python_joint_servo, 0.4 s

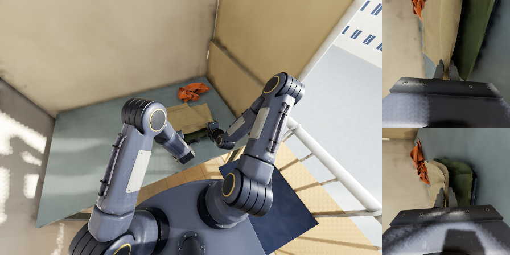R joints 33 51 7 130 -14 -60 -120, 480 -275 839, 85 1 -52, -52 -1 -85, 8. L joints -43 74 0 108 54 -62 69, 479 -75 839, 85 0 -52, -52 0 -85, 12. Torso joints 539. Base. Camera 41 -24 1541, 54 -17 -83, -31 -95 0
right.servo_j([0.584, 0.899, 0.125, 2.274, -0.246, -1.054, -2.097])
right.gripper.move(0.008)
left.servo_j([-0.757, 1.295, -0.002, 1.892, 0.942, -1.083, 1.211])
left.gripper.move(0.012)
torso.move(0.539)
base.move(0.000, 0.000, 0.000)

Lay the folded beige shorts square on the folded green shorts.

right.servo_j([0.618, 0.929, 0.107, 2.312, -0.307, -1.144, -2.099])
right.gripper.move(0.006)
left.servo_j([-0.785, 1.320, 0.009, 1.922, 0.948, -1.144, 1.256])
left.gripper.move(0.006)
